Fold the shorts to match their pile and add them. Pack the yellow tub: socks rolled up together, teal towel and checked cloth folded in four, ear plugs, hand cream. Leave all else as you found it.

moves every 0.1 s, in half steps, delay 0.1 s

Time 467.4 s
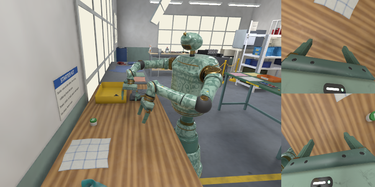C521 R483621527495594466401500515099e504565619 L506621458467594490472500596099e586580431

B519572483
B519572483
B518571483
B518570484
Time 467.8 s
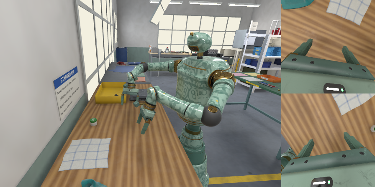C521 R485622502493594467402500520099e511565592 L505621432467594492477500597099e583580400

B518568484
B517566484
B516565485
B516562486
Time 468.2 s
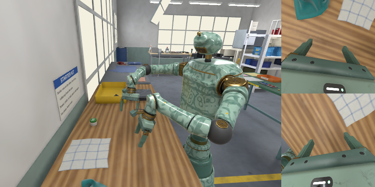C521 R486622478491594467403500525099e516565567 L503621407467594494482500598099e579580371

B515559486
B514556487
B513552488
B513548489
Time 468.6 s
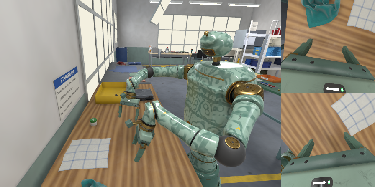C521 R486621457490594467404500529099e520565544 L500621386466594495486500599099e574580346

B512545490
B510541490
B509536491
B508531493
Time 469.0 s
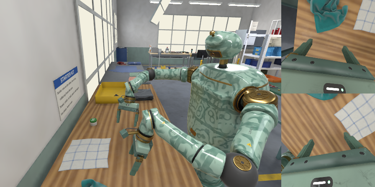C521 R486622441489594468405500532099e522565527 L497621370466594496489500599099e570580327

B506526494
B505521495
L501498501 B504516496
B503511498
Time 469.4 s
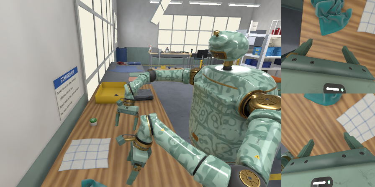C521 R485621433488594468406500534099e523565517 L495621361466594497491500600099e567580316

B501506499
hold
hold
hold
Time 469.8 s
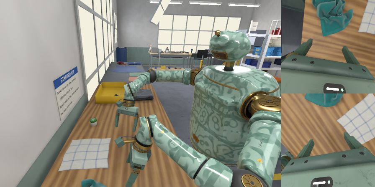C521 R485621431488594468406500534099e523565514 L495621359466594497491500600099e567580313

hold
hold
hold
hold
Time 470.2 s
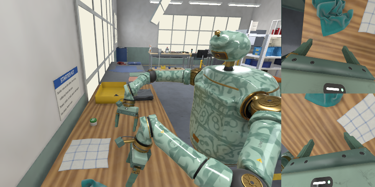C521 R485621431488594468406500534099e523565514 L495621359466594497491500600099e567580313

L499500499499508499503
R501500501500500500503 L499500496496518498496
R503500503500498500500 L499500496496522498500
R503498503500498500496 L499502496496522498497
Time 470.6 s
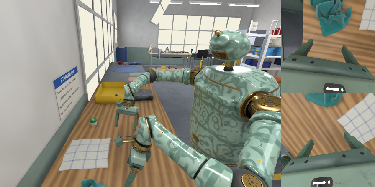C521 R485622431488594468406500534102e523565514 L494621359467594498500502600095e567580313

R503498503 L499502496496522498500
R501498504 L499502496496522498500
R504500504500498500500 L497504497494522497500
R504500504 L497504497494522497495
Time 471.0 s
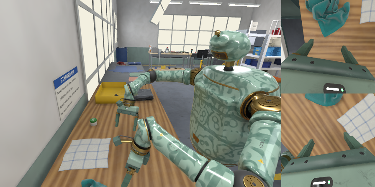C521 R485621432489594468406500533098e523565515 L494622358468595501517505598092e567580312

R504498504 L497506497496524498500
R505498506500498500503 L497508494494524500500
R505498506 L497508494493524498500
R505500509500500500494 L497508497494526497495
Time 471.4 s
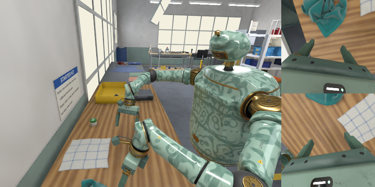C521 R486621433489594468405500531101e524565516 L493624357470595502534509594087e567581313

R505500509500500500500 L497510497494526497500
R507500507500498500500 L497512497494526497497
R507498507 L496514496494526497500
R507498510500498500500 L496516496496526498497
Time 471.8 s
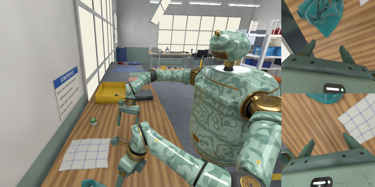C521 R487622435489594468405500531095e525565518 L492626356473596504553512584079e567582314

R508500512 L497516497494528500500
R509500510500498500503 L497516497493528498497
R509498510 L496518496493528498500
R508498512500498500494 L494520497494528497497
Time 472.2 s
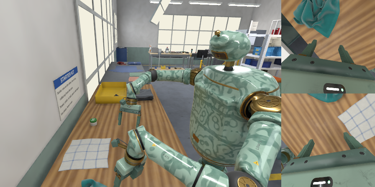C521 R489621437490594467404500530098e526565520 L491630355475597505569514571073e566584315

R511500512 L494520497494528497500
R511500512500498500495 L494522497493528498497
R509500513 L496522498493528498500
R509498513 L497524497494528497500
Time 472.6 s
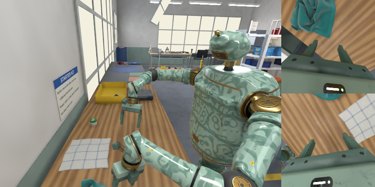C521 R491622440490594467404500528091e527565523 L490635354479598505583515553067e565585317

R511498512500498500500 L496526496494528497500
R511500512 L494526497493528498495
R511500512500498500503 L494524497493526498500
R509498513 L496526498494526500497
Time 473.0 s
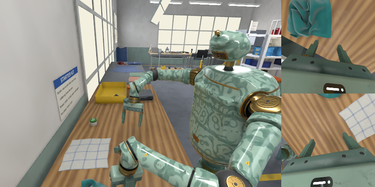C521 R493622442490594467404500527091e529565526 L489641354482598505593515534062e564588319

R511498512500498500495 L494526500496526498500
R511500512500498500494 L496526498494524497500
R509500513 L496526498493524498500
R509500513 L496528498494524500495
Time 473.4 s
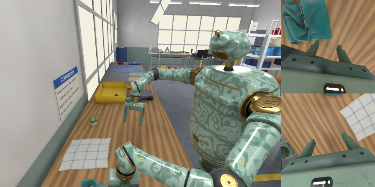C521 R495622445490594467403499526088e530565529 L488647353485599504598514515059e563590323

R511498512 L496528498496524498500
R511498512501498499495 L494530500494522497497
R511500512501496499500 L494540500496520496500
R512500513500496500497 L494550500497520497497
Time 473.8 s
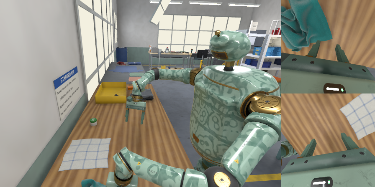C521 R497621448491594467403500525083e532565531 L486654353488599503599512497051e561592326

R513500515 L496558498497518497500
R516498515500498500497 L496562498496518496497
R515500516 L493566498494518497500
R512500513499498499500 L494562500496516498500
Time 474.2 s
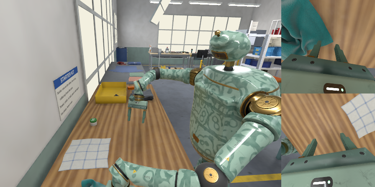C521 R500621451492594467403500523077e534565535 L485668353492600503598508482045e558596334

R508500509 L497536500499510499500
R504498502500498500500 L499510499
hold
hold
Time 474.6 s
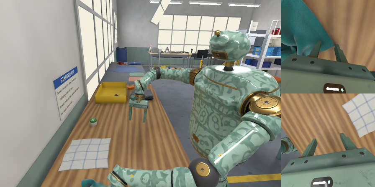C521 R501621452492594466402500522077e536565537 L485675353494600502597507476045e556598340

R501500501
L500504500
L500508500
L501510501
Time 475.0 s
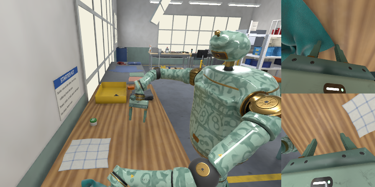C521 R501621453492594466402500522077e536565537 L485675353494600502597507476045e556598341

L501512501
hold
hold
L503506500
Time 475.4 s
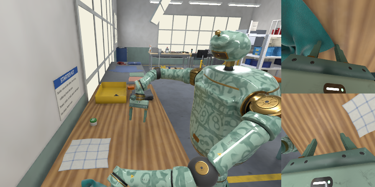C521 R501621453492594466402500522077e536565537 L485676353494600502597507476045e556598342

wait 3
L501504501
hold
hold
L500506500500500503495
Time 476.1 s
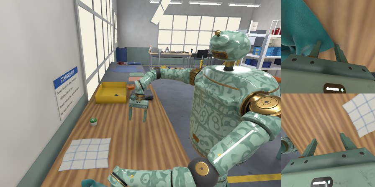C521 R501621453492594466402500522077e536565537 L485676353494600502597507476045e556598341

L499504501
L499504501501500501491
L496504501501500501500
L496504501500500503495
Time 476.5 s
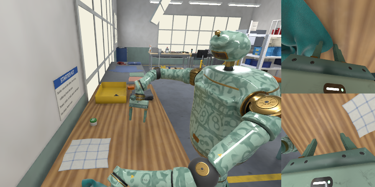C521 R501621453492594466402500522077e536565537 L484676353493600502597508476035e556598341

L494504503500500503500
L496504501500500503495
L496504501
L496504501501500501495
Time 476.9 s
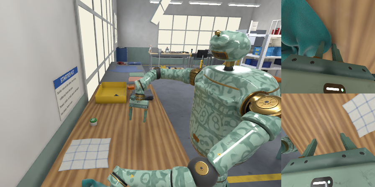C521 R501621453492594466402500522077e536565537 L483676353491600502597509476025e556598342

L496504501501500504500
L496504501501500504495
L497504503
L497504503501500501495
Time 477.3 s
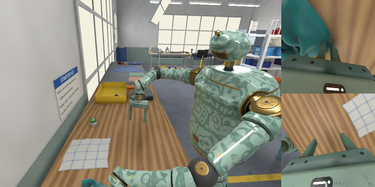C521 R501621453492594466402500522077e536565537 L482676353489599503596511476016e556598342

L496504501
L496504501500500503497
hold
hold
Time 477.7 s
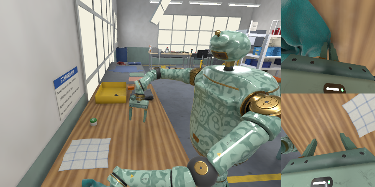C521 R501621453492594466402500522077e536565537 L481676354488599503596513476007e556598342

L501504501501500501500
hold
L500506500
hold
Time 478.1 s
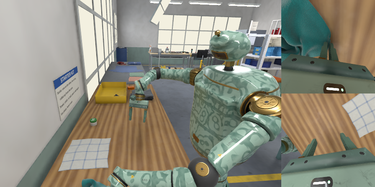C521 R501621453492594466402500522077e536565537 L481676354487599503596514476007e556599342

hold
L501504501
hold
hold
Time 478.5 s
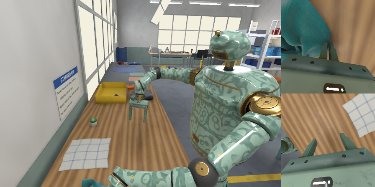C521 R501621453492594466402500522077e536565537 L481676354487599503596514476007e556599342

hold
R504500504 L503484500
R507500507 L503464500
R509498510 L503452500
R511498512 L501448501
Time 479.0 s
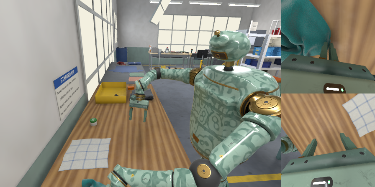C521 R502622453492594466402500522077e537565538 L481673353487599503596514476007e557598339

R511498512497500500500 L501448501501500499500
R511498512493498501500 L503450503503498497500
R511498512490498504500 L507450505504496496500
R512494513487498504500 L510446508506496495500
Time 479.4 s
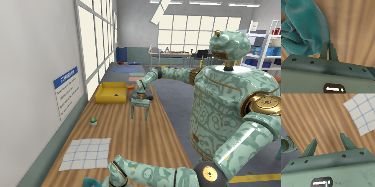C521 R504621456492593464402500522077e540565541 L481661354487599504596513477007e558595334

R514492512486496502500 L512446510507498493500
R512494513486496502500 L513446515507498493500
R513494515486498502500 L513446515507496493500
R513490515487498504500 L518444516507496493500
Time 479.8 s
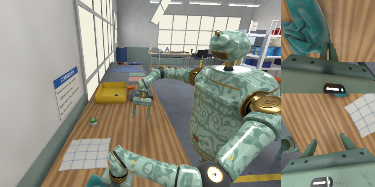C521 R506620459491589455402500519077e546566547 L484650356491599509597511480007e558591330

R513490515487496504500 L518442516507496493495
R513490515486496502500 L518440516507496493500
R512490513486498502500 L516440518509496495500
R514492512487498501500 L513440518509496495500
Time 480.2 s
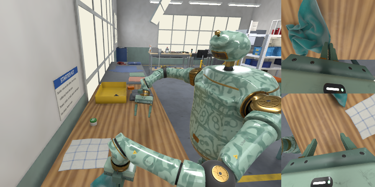C521 R509618462490583446402500517077e554566553 L487637360494599514598508483005e558586327

R514492512487498501500 L515440516509498495500
R511490512489498502500 L516438518509498495500
R511488512489498502500 L515436519509496495500
R514490512489496502500 L516436521510496493500
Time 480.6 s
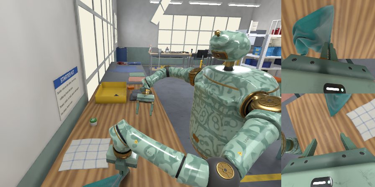C521 R512616465490578438401500516077e560565556 L490624363497598520599506486004e557580324

R514490512489496502500 L516438521510496493500
R512490510487498501500 L516438521509496495500
R511490509489498499500 L518438519509496495500
R511488509490498501500 L516436518509498495500
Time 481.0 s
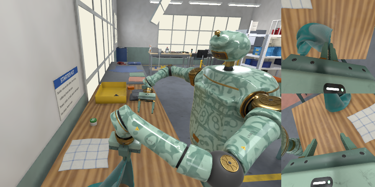C521 R514614467490572431401500514077e566563559 L493610368500596526599503489004e556573322

R510488508489498502500 L516438518509498495500
R510490508489498502500 L518440519509496495500
R508490506489498502500 L518442519510496496500
R508490506490498501500 L516442518509496498500
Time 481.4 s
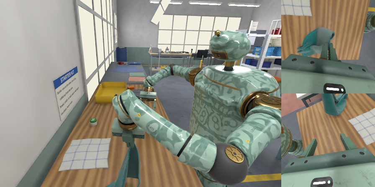C521 R516612469491566425401500513077e571562561 L497597372502595532600501491004e556566321

R508490503492498500500 L516442518509496498500
R508490503493498501500 L516444518507496499500
R510490505491498502500 L516446518507496499500
R510492505490498501500 L516446518507496499500
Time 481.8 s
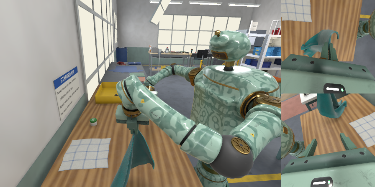C521 R518610470491560421401500511077e574561562 L500584376502592538600501494004e556560319

R508492503492498500500 L515446516508496500500
R506490503493498501500 L516450515508496500500
R507490502493500501500 L516452515507498499500
R507492502493500501500 L516450515507498499500
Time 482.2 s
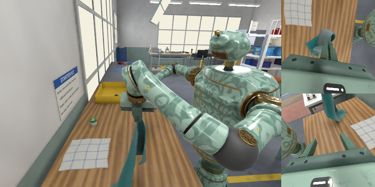C521 R519608471492555417400500510077e576560563 L503573380501590543600501497004e557554319

R507492502493498501500 L516452518507496499500
R507492502492498500500 L515452516507496499500
R506492500492498500500 L516454515507496499500
R506492500493498501500 L515458513
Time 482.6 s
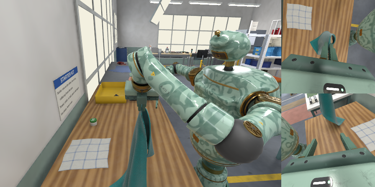C521 R521606471492550414400500509077e578559564 L507562383500588548600501499004e558548319

L511472509503498500500
hold
hold
hold
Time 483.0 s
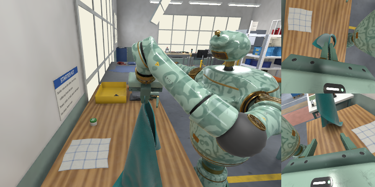C521 R521605471493547412400500508077e579559564 L509556385499587550600501500004e558545319

hold
hold
hold
hold
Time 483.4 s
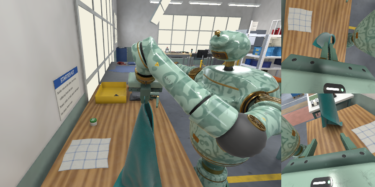C521 R521605471493547412400500508077e579559564 L509557385500587550600500500004e558545319

hold
hold
hold
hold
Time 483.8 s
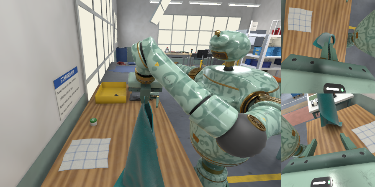C521 R521605471493547412400500508077e579559564 L509557385500587550600500500004e558545319

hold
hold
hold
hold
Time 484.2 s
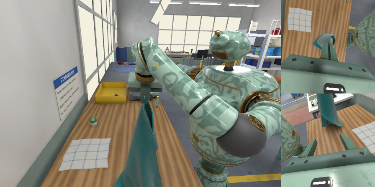C521 R521605471493547412400500508077e579559564 L509557385500587550600500500004e558545319

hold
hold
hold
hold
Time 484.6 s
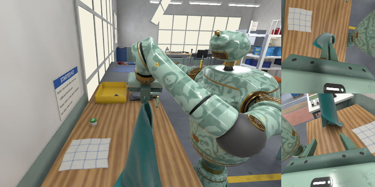C521 R521605471493547412400500508077e579559564 L509557385500587550600500500004e558545319

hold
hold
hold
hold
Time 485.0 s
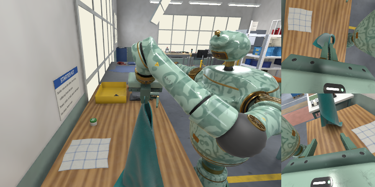C521 R521605471493547412400500508077e579559564 L509557385500587550600500500004e558545319

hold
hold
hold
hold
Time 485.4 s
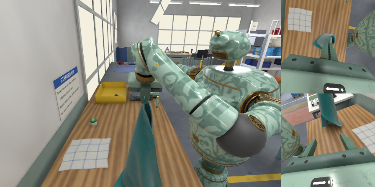C521 R521605471493547412400500508077e579559564 L509557385500587550600500500004e558545319

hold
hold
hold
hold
